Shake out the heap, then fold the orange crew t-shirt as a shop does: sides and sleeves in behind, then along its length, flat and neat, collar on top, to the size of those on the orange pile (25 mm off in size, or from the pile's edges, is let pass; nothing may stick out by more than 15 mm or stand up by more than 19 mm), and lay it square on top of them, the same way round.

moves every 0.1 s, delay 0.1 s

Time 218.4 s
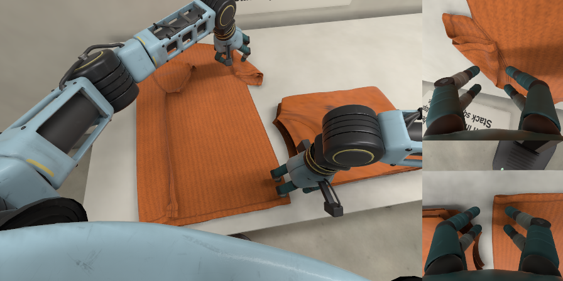C561 R551612282500600500401500483040t519472631i519528631m481528631r481472632e619533258 L521606392529587541404529507042t518529631i519471631m481471631r481529631e453562313 E512560

hold
R500500500
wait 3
R499500498500502500500t500505500i500496500m500496500r500504500 L501500499
R498500497501504500500 L502502499
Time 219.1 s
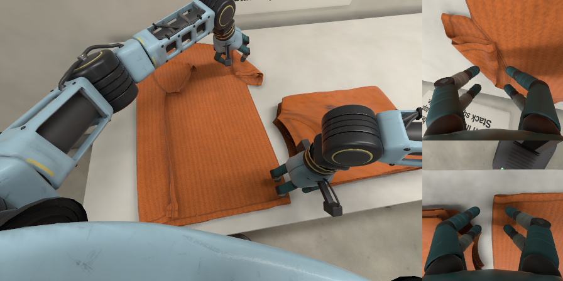C561 R551612283500600500401500483040t519472631i519528631m481528631r481471631e619533258 L521606392529587541404529507042t518529631i519471631m481471631r481529631e453562313 E512560

R497501495501506500500i500496500m500496500 L503504499
R496502494500508500500t500502499i500495499m500495499r500504499e498498503 L503506499
R496504494500510500500t500507498i500488497m500487496r500512497e497498504 L504507499
R496504495500510500500t500502500i500497500m500496499r500503500 L504508499
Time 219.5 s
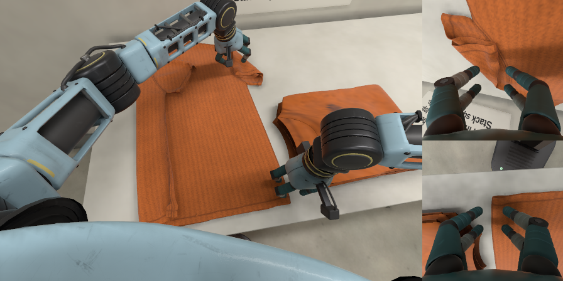C561 R550612281500600500401500489031t519477631i519524631m481524631r481475631e619533258 L522607392529587541404528507042t518529631i519471631m481471631r481529631e454562313 E512560

R497505496500508500500t500498501i500503501m500503501r500498501 L504508499
R498506497500506500500r500495502 L502509499499499500500
R498507497 L502509499
R498508498 L502509499
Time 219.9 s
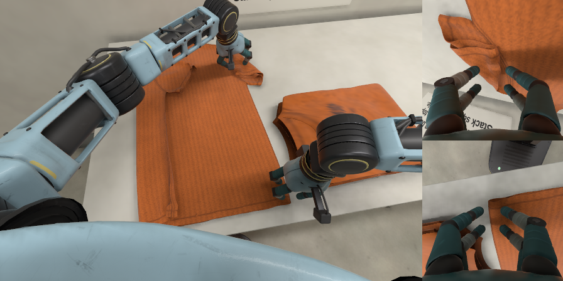C561 R549614280500600500400500499028t519477631i519522631m481521631r481478631e618533260 L523610393529587541404528507042t518529631i519471631m481471631r481529631e456563313 E512560

R499508498 L501507499
R499507499 L500505499
R499504499
hold
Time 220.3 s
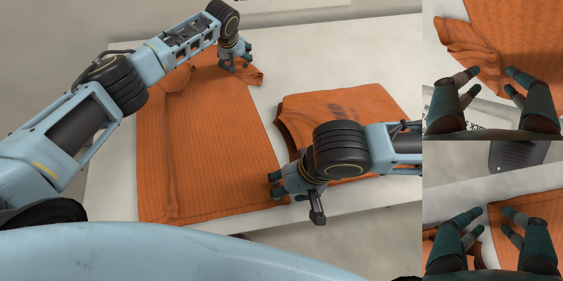C561 R549617280500600500400500500031t519476631i519523631m481523631r481477631e617534261 L524613393528587540404528506042t518529631i519471631m481471631r481529631e458564312 E512560

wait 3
L499500499
hold
R499499499
hold
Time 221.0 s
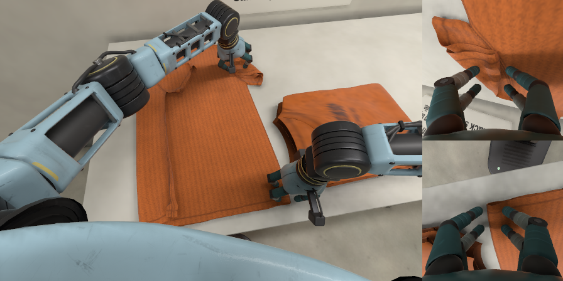C561 R549617280500600500400500500031t519476631i519523631m481523631r481477631e617535261 L524613393528587540404528506042t518529631i519471631m481471631r481529631e458564312 E512560

L499499498
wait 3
R499500499
R499501499
R499502499
R499502499
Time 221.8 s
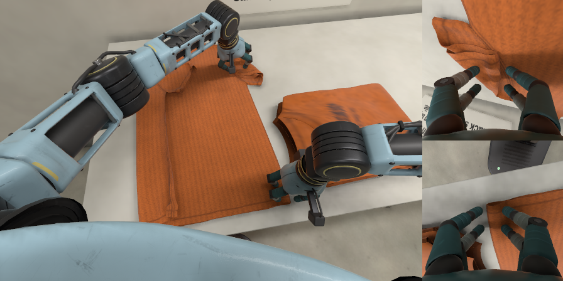C561 R549617280500600500400500500031t519476631i519523631m481523631r481477631e617535261 L524613393528587540404528506042t518529631i519471631m481471631r481529631e458564312 E512560

R499502499
R499502499
hold
hold
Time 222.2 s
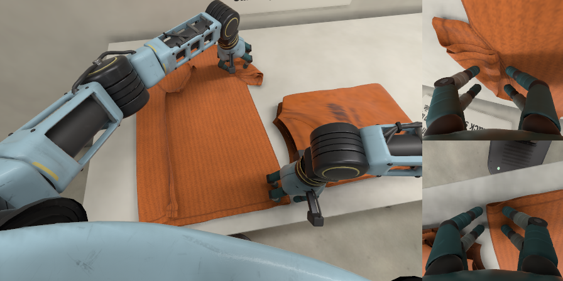C561 R549618280500600500400500500031t519476631i519523631m481523631r481477631e617535261 L524613393528587540404528506042t518529631i519471631m481471631r481529631e458564312 E512560

Rt500505500i500496500m500495500r500505500
R497501499
R496501499i500496500r500505500
R496500498t500505500i500496500m500495500r500505500
R496500498i500496500m500496500r500505500
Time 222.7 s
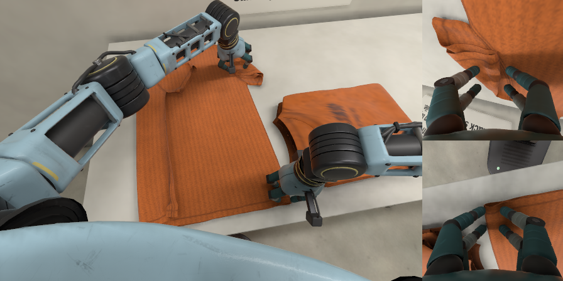C561 R548618280500600500400500500022t519481631i519519631m481518631r481481631e617535262 L524613393528587540404528506042t518529631i519471631m481471631r481529631e458564312 E512560

Rt500505500i500496500m500496500r500505500
R497501499t500505500i500496500m500496500r500505500
R497502499t500505500m500496500r500505500
R496503499t500505500i500497501m500496500r500505500
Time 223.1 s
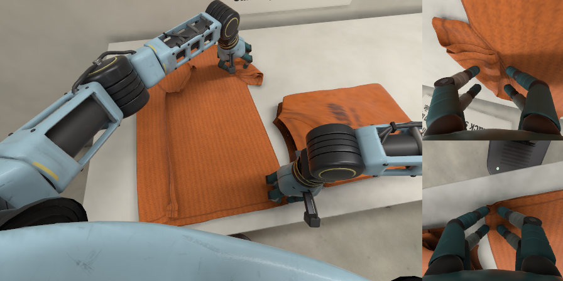C561 R547618279500600500400500500011t519487631i519515630m481514631r481487631e616535263 L524613393528587540404528506042t518529631i519471631m481471631r481529631e458564312 E512560

Rt500505500i500497501m500496501r500505500
R497502499t500505500i500497501m500496501r500506500
R497502498t500505500i500497501m500496501r500506500
Rt500505500i500496500m500495500r500506499
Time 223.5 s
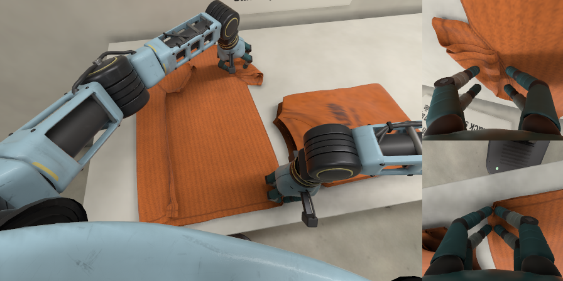C561 R546618279500600500400500500002t519493631i519511631m481510631r481492632e616535264 L524613393528587540404529506042t518529631i519471631m481471631r481529631e458564312 E512560

Rt500506500i500496500m500495500r500507499
Rt500501499i500495500m500494500
Rt500505498i500495498m500495498r500507497
Rt500511495i500487495m500487494r500515493
R500502499t500516492i500481490m500480489r500522488
Rt500517492i500479489m500478488r500524487
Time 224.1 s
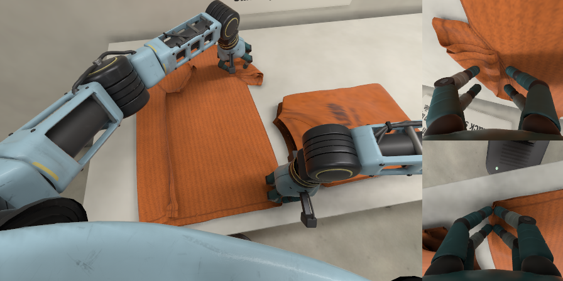C561 R546618279500600500400500500000t519494632i519510631m481508632r481493633e615535264 L524613393528587540404528506042t518529631i519471631m481471631r481529631e458564312 E512560

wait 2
Lt500494500i500505500m500505500r500495500
hold
L500500499t500494500i500505500m500505500r500495500
Lt500494500i500505500m500505500r500495500
Lt500494500i500505500m500505500r500495500
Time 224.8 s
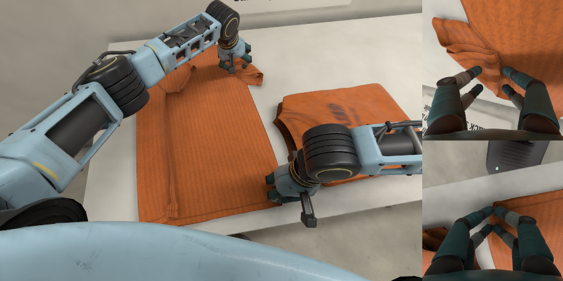C561 R546618279500600500400500500000t519494632i519510631m481508632r481493633e615535265 L524613393528587540404528506032t518523631i519475631m481475631r481525631e458564312 E512560

Lt500494500i500505500m500505500r500495500
Lt500494500i500505500m500505500r500495500
Lt500494500i500505500m500505500r500495500
Lt500494500i500505500m500505500r500495500
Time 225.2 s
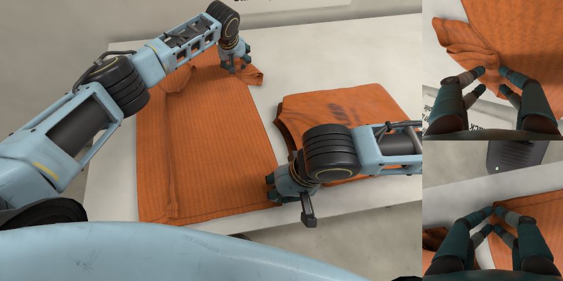C561 R546618279500600500400500500000t519494632i519510631m481508632r481493633e615535265 L524613393528587540404528506019t518516631i519481631m481481631r481519631e459564312 E512560

Lt500494500i500505500m500505500r500495500
Lt500494500i500505500m500505500r500495500
Lt500494500i500505500m500505500r500495500
Lt500494500i500505500m500505500r500495500
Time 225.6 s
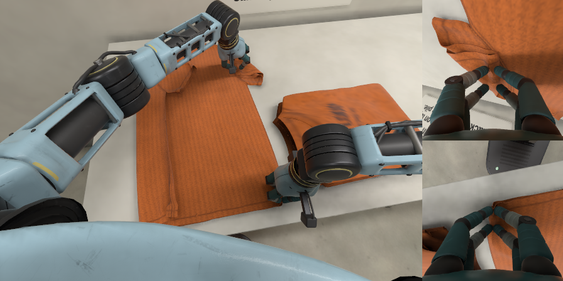C561 R546618279500600500400500500000t519494632i519510631m481508632r481493633e615535265 L524613393528587540404528506006t518509632i519486631m481487631r481514631e459564312 E512560

L499500499t500494500i500505500m500505500r500495500
Lt500495499i500506500m500505500r500495500
Lt500495499i500507499m500505500r500495500
L500500499t500496499i500503499m500505500r500495500
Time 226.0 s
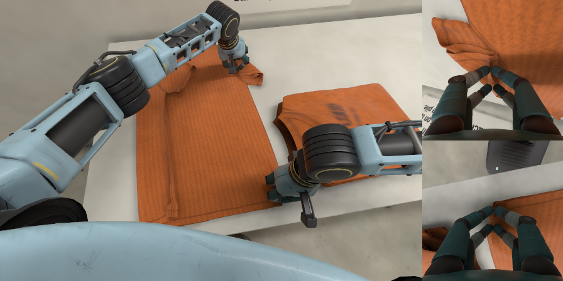C561 R546618279500600500400500500000t519494632i519510631m481508632r481493633e615535265 L524613393528587540404528506000t518505633i519488632m481492631r481508631e459564312 E512560

L500501499t500496498m500506499r500494499
Lm500507499r500493499
L499501499t500493497i500511496m500507497r500493497
Lt500488495i500518493m500514493r500486493
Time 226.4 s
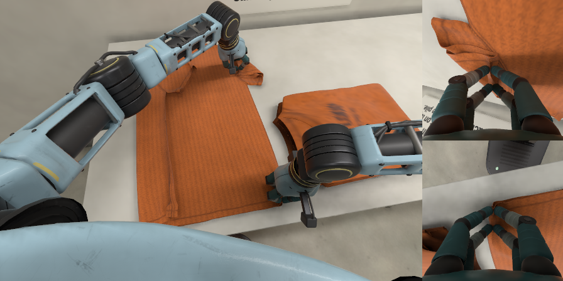C561 R546618279500600500400500500000t519494632i519510631m481508632r481493633e615535265 L524614393528587540404528506000t518504632i519488633m481494632r481506632e459564312 E512560

L499501498t500484492i500525488m500520488r500480488
Lt500483491i500525487m500521487r500479487
L500501499t500484491
Li500525487m500520488r500480488
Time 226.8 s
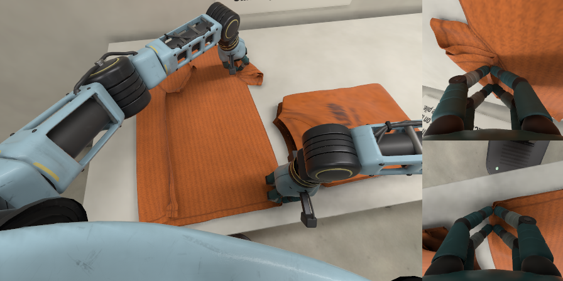C561 R546618279500600500400500500000t519494632i519510631m481508632r481493633e615535265 L524614393528587540404528506000t518503632i519488633m481495632r481505632e459564312 E512560

L500500499
hold
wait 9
R499501499 L499498499
R499499499500499500500 L499495499
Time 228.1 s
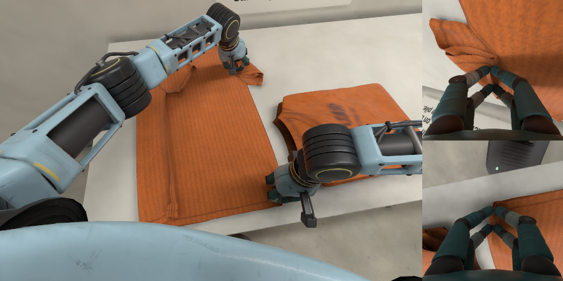C561 R546618279500600500400500500000t519494632i519510631m481508632r481493633e615535265 L524615393528587540404528506000t518503632i519488633m481495631r481505631e459564312 E512560

R498497499 L498492499501501499500
R498494498500498500500 L497489499
R497492498500497500500 L497488499
R497491498500497500500 L497487499
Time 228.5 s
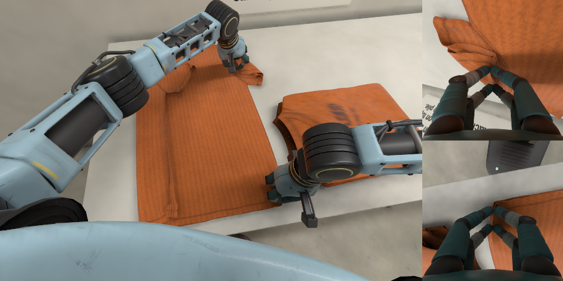C561 R545617279500600500400500499000t519494632i519510631m481508632r481493633e615534264 L524612393529587541405529507000t518503632i519488633m481495631r481505631e458564312 E512560

R497492499500497500500 L498487499
R497492499500497500500 L498487499
R497493499 L498489499
R497494499500498500500 L498491499
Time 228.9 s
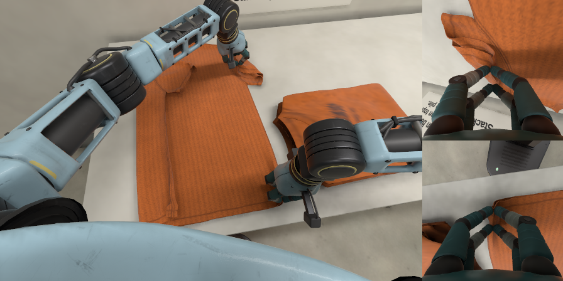C561 R544614279500600500400500495000t519494632i519510631m481508632r481494632e615533264 L524608393529586541405529507000t518503632i519488633m481495631r481505631e457563313 E512560

hold
hold
L499498499
hold
L499499499
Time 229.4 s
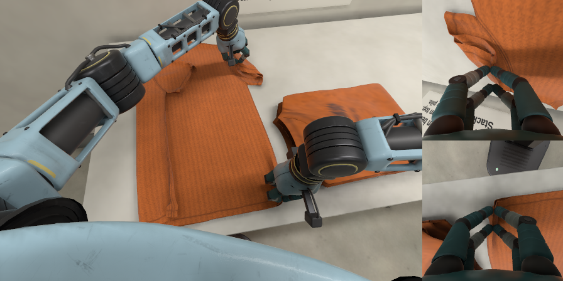C561 R544613279500600500400500494000t519494632i519510631m481508632r481494632e614533264 L523606393529586541405529507000t518503632i519488633m481495631r481505631e456562313 E512560

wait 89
L499498499501500500500
R499497499499500500500 L498492502502501500500
R497495499499499500500 L497485505504503501500
R495491499498498500500 L495474510506505501500
R492489498498497500500 L493467513508506501500
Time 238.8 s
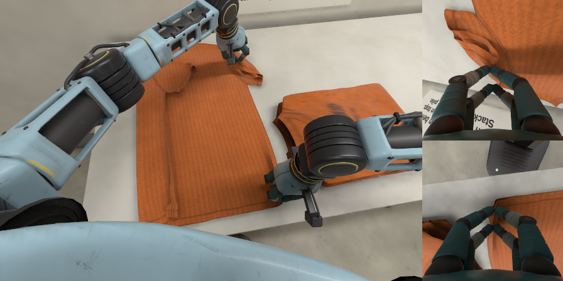C561 R544612279500600499400500494000t519495632i519510632m481508632r481494632e614532264 L523604394530586542405529509000t518503632i519488633m481495631r481505631e456561313 E512560

R490487498497496500500 L492464515509506501500
R487488497497496500500 L492463515510507502500e497483503
R486488497497496500500 L491466514510507503500e497483503
R485488497497496499500 L490467513509508505500
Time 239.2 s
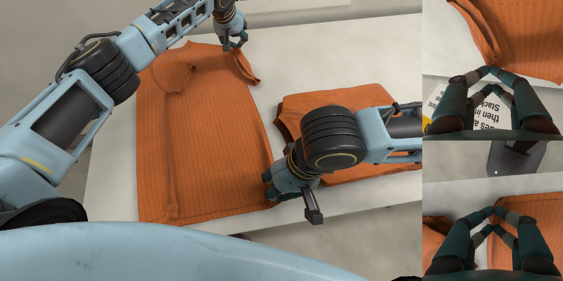C561 R541608278500600497401500490000t519495632i519510632m481508632r481494632e612531266 L521594399532582548405526518000t518503632i519488633m481495631r481505631e455557314 E512560

R482488496497497499500 L484469511508509507500
R479488496497497500500 L477469508506510510500
R476489495497498500500 L468471505505511512500
R476490494497498500500 L462475502504511513500
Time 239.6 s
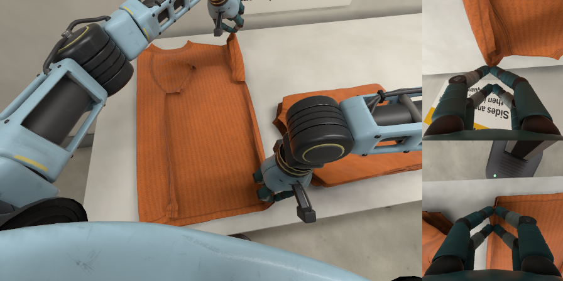C561 R535605277501600493401500486000t519495632i519510632m481508632r481494632e607529271 L516583403531580552406517530000t518503632i519488633m481495631r481505631e453552315 E512560

R477493495497498500500 L460482499503511513500
R479495495e479496513 L460490497502511513500
R481498496498499500500 L461498495500510512500
R483500495 L461503493498509512500
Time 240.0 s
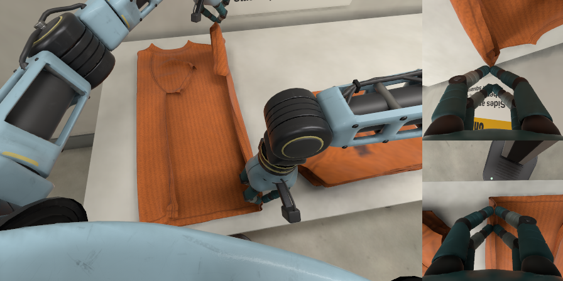C561 R528602276502599490401500484000t519495632i519510632m481508632r481494632e600527276 L504577404525582552409502542000t518503632i519488633m481495631r481505631e445549315 E512560

R484502496499500499500 L460507492497508511500
R486504496 L460511491496508511500
R487505496 L461513491496508511500
R487505497500500499500 L462515491496508511500
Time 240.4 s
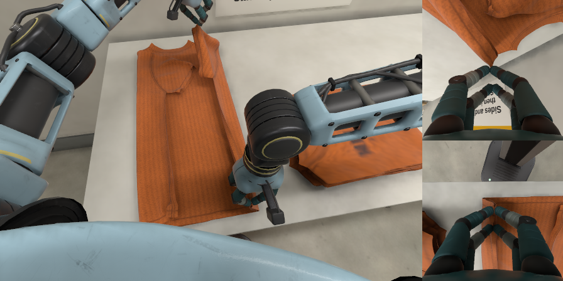C561 R523603275503599489401501483000t519495632i519510632m481508632r481494632e594526280 L491579402519586548414491551000t518503632i519488633m481495631r481505631e437549315 E512560

R488505497 L465517492496507509500e482503497
R488506497500500498500 L466520492495507508500e484504497
R489507497 L468524493495506507500e486505497
R490509497499500499500 L470527493495506507500e488507497
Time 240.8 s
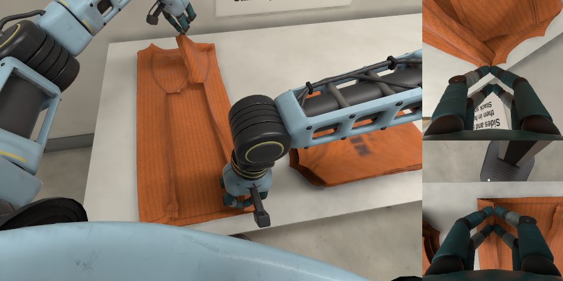C561 R519604274505599488401503483000t519495632i519510632m481508632r481494632e589527283 L479584399514590542421485559000t518503632i519488633m481495631r481505631e430551313 E512560

R491510497499500499500 L473530494495506507500
R491510497 L475532494495506507500
R492511497500500499500 L478533495495505506500
R492512497500500499500 L480534495496504505500
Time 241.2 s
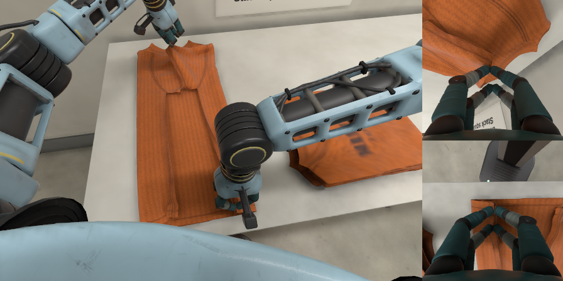C561 R515608273506599487402504483000t519495632i519510632m481508632r481494632e584529286 L469594398509593536426482565000t518503632i519488633m481495631r481505631e426554312 E512560

R493513498500500499500 L483535495496503504500
R494513498500500499500 L485536496497503503500
R496512498500500499500 L488532497497503502500
R497510498500500499500 L491525497498502502500
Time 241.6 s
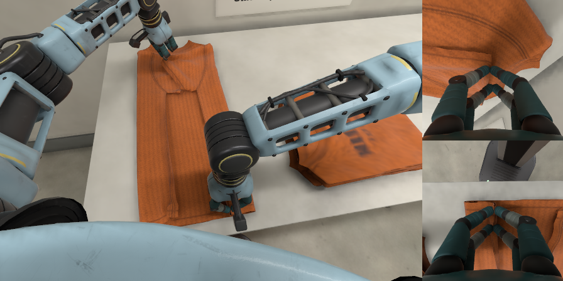C561 R513612273508599487402506483000t519495632i519510632m481508632r481494632e579531288 L463606396506595531430482569000t518503632i519488633m481495631r481505631e424558311 E512560

L495515497
hold
hold
hold
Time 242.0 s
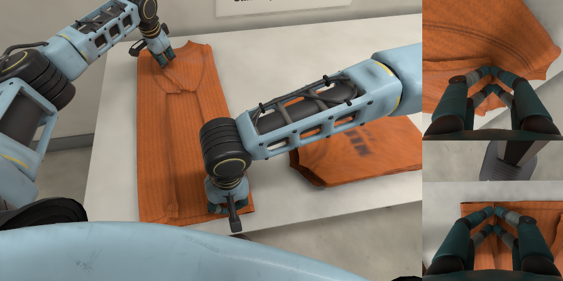C561 R512615272509599487402507483000t519495632i519510632m481508632r481494632e577532289 L460613396505596529432482571000t518503632i519488633m481495631r481505631e424560310 E512560

hold
hold
L501499499
R501500499 L502498499
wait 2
R501500498
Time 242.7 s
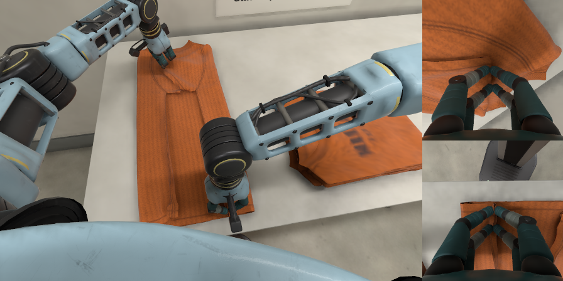C561 R512615273509599487402507483000t519495632i519510632m481508632r481494632e577532289 L460613396505596529432482571000t518503632i519488633m481495631r481505631e424560311 E512560

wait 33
L499499498
L498500497
R500500499 L495500497
R499501499 L493501496
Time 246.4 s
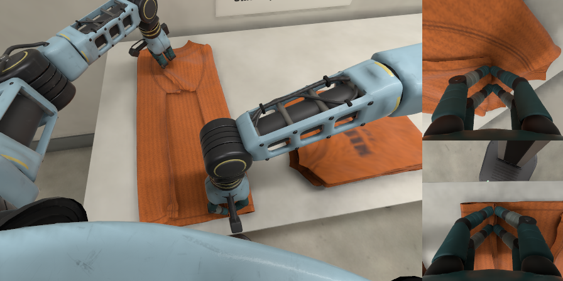C561 R512615272509599487402507483000t519495632i519510632m481508632r481494632e577532289 L460613396505596529432482571000t518503632i519488633m481495631r481505631e424560310 E512560

L492501496
R499501499 L491501496
R499501499 L491501496
L491500496
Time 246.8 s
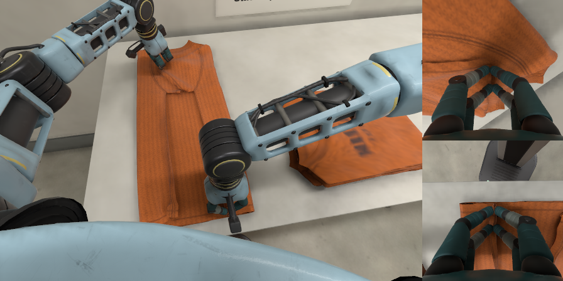C561 R512615272509599487402507483000t519495632i519510632m481508632r481494632e577532289 L458614395505596529432482571000t518503632i519488633m481495631r481505631e422561309 E512560

R499501499 L493500496
L495500497
L497500498
hold
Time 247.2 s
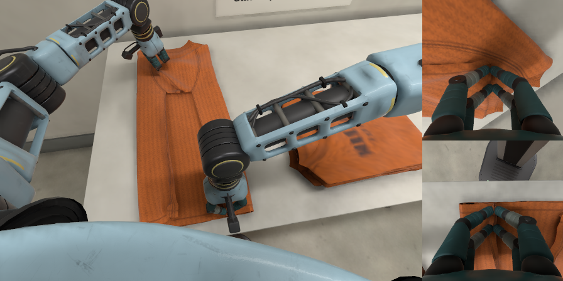C561 R511615272509599487402507483000t519495632i519510632m481508632r481494632e577533289 L455614394505596529432482571000t518503632i519488633m481495631r481505631e419561308 E512560

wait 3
R500500499t500515492 L499499499
R499500499t500510494i500483491m500484491r500516490 L499499500t500490494i500520490m500515491r500485491
R497499498t500496498i500498497m500499497r500500496 L498498501t500505498i500505496m500499497r500501497
R496498498t500483499i500512499m500514499r500484499 L498498502t500519499i500490498m500483499r500516499
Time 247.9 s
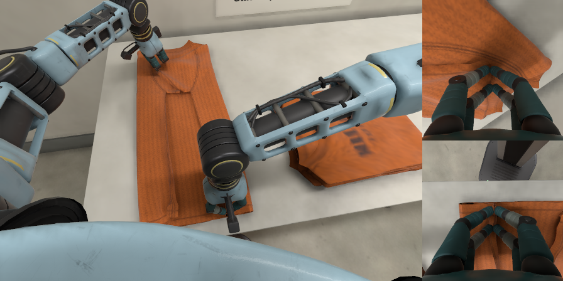C561 R511615272509599487402507483000t519495632i519510632m481508632r481494632e576533289 L454614394505596529432482571000t518503632i519488633m481495631r481505631e419561308 E512560

R496498498t500480500i500516500m500518500r500481500e494496500 L498497502t500522500i500486499m500480500r500520500
R497498498t500483501i500516501m500517501r500481501e496497500 L498497502t500519500i500485500r500517501
R497497498t500492500i500508500m500509500r500490500 L498495501t500508500
R497495498t500498500i500503500 L498494501i500497500
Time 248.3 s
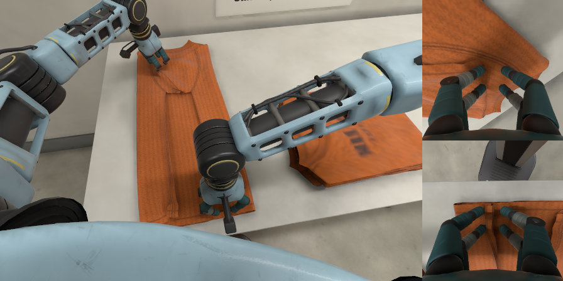C561 R510615272509599487402507483030t519476631i519523631m481522631r481478631e575532289 L453614395505596529432482571030t518524631i519478631m481478631r481522631e420561309 E512560

R498492499m500501500 L499491501
R499488499 L499487500
R500481499 L500481499
R500476498 L500475499
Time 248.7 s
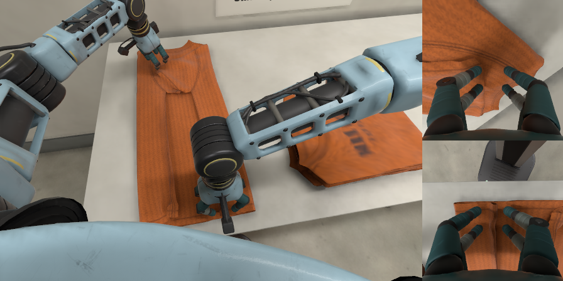C561 R509613272509599487402507483035t519474631i519526631m481525631r481474631e574531289 L453611396505596529432482571035t518526631i519474631m481475631r481525631e420560309 E512560

R502470499r500501500 L501469498
R503467499 L502466497e500485502
R503471499 L503470496e500486502
R502478499 L502476497
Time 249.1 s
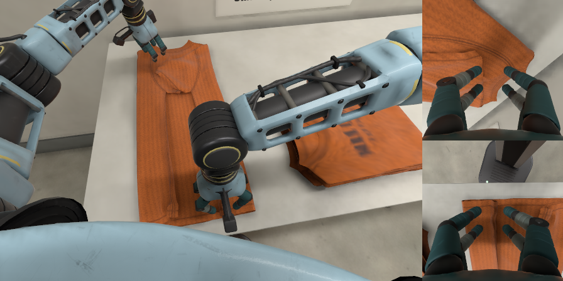C561 R509604272509599487402506483035t519474631i519526631m481526631r481474631e577527288 L453602396505595529432482571035t518526631i519474631m481474631r481525631e420556309 E512560

R501487499
L501493499
hold
hold
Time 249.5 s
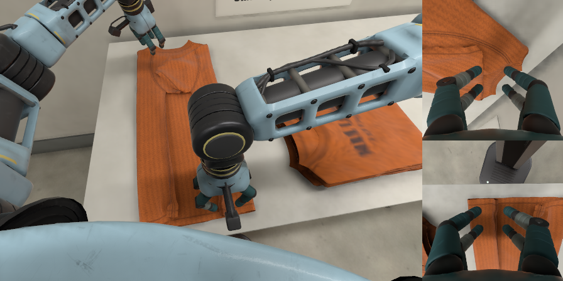C561 R509598272509599487402506483035t519474631i519526631m481526631r481475631e578525287 L453597396505596529432482571035t518526631i519475631m481474631r481525631e419553310 E512560

hold
hold
B494497506
B483491516
B471485528
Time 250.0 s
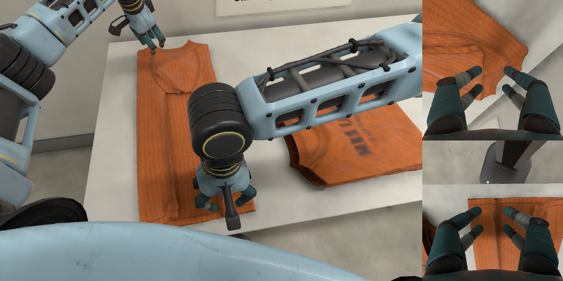C561 R509598272509599487402506483035t519474631i519526631m481526631r481475631e578525286 L453597395505596529432482571035t518526631i519475631m481474631r481525631e419553309 E512560

B461479538
B453474547
B447470552
B444468555
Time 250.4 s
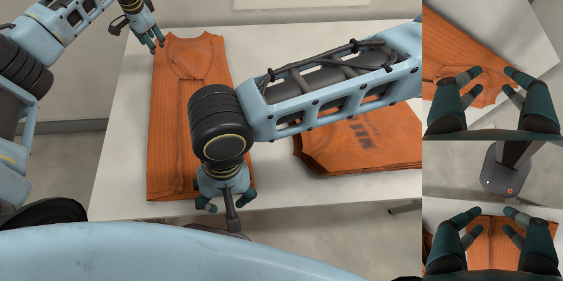C561 R509598271509599487402507483035t519474631i519526631m481526631r481475631e578525286 L453596395505596529432482571035t518526631i519475631m481474631r481525631e419553309 E512560

B444468556
B447469554
B452473549
B459477541
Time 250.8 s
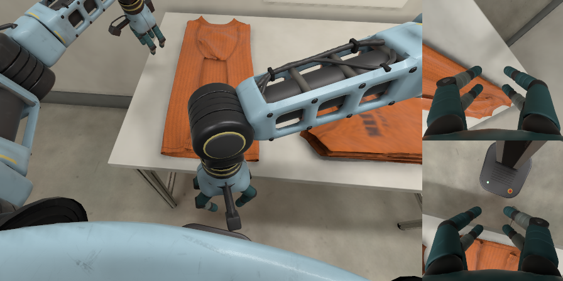C561 R509598272509599487402507483035t519474631i519526631m481526631r481475631e578525287 L453596396505595529432482571035t518526631i519475631m481474631r481525631e420553310 E512560

B468483531
B479489520
B491495509
hold
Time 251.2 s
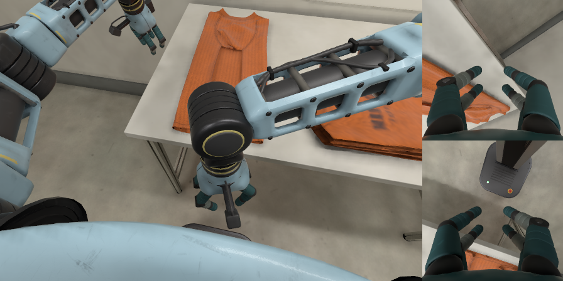C561 R509598273509599487402507483035t519474631i519526631m481526631r481475631e578525288 L453596396505595529432482571035t518526631i519475631m481474631r481525631e420554311 E512560

hold
hold
hold
hold
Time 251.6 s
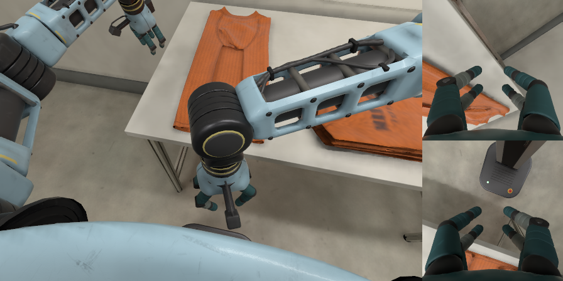C561 R509598272509599487402506483035t519474631i519526631m481526631r481475631e578525286 L453597395505596529432482571035t518526631i519475631m481474631r481525631e420553309 E512560

hold
hold
R502500502500498500500 L502499495500497499500
R504500505500496501500 L503499490499493499500
